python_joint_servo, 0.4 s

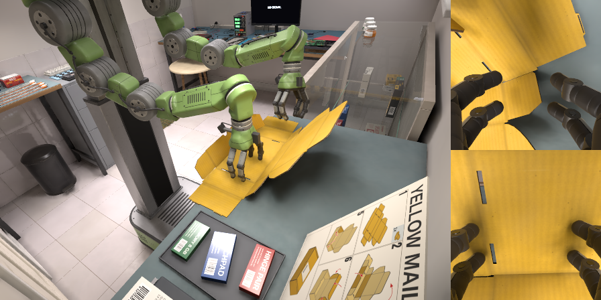R joints -14 17 34 54 46 -129 -29, 584 -74 17, 5 1 -100, 1 100 1, 96, tips 18 -56 146, 18 56 146, -18 55 147, -18 -56 147. L joints 7 15 50 43 62 -124 -82, 627 185 76, 15 -30 -94, 55 82 -17, 50, tips 18 33 146, 18 -33 147, -18 -33 146, -18 33 147. Torso joints 731. Base. Camera 895 -583 544, -48 63 -61, 83 54 -10
right.servo_j([-0.239, 0.302, 0.598, 0.942, 0.807, -2.251, -0.510])
right.gripper.move(0.096)
right.move_thumb(0.018, -0.056, 0.146)
right.move_index(0.018, 0.056, 0.146)
right.move_middle(-0.018, 0.055, 0.147)
right.move_ring(-0.018, -0.056, 0.147)
left.servo_j([0.122, 0.260, 0.869, 0.742, 1.083, -2.162, -1.423])
left.gripper.move(0.050)
left.move_thumb(0.018, 0.033, 0.146)
left.move_index(0.018, -0.033, 0.147)
left.move_middle(-0.018, -0.033, 0.146)
left.move_ring(-0.018, 0.033, 0.147)
torso.move(0.731)
base.move(0.000, 0.000, 0.000)

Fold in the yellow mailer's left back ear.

right.servo_j([-0.244, 0.296, 0.570, 0.953, 0.768, -2.211, -0.534])
right.gripper.move(0.094)
right.move_thumb(0.017, -0.054, 0.148)
right.move_index(0.018, 0.056, 0.148)
left.servo_j([0.055, 0.339, 0.713, 0.727, 0.969, -1.986, -1.557])
left.move_middle(-0.018, -0.033, 0.147)
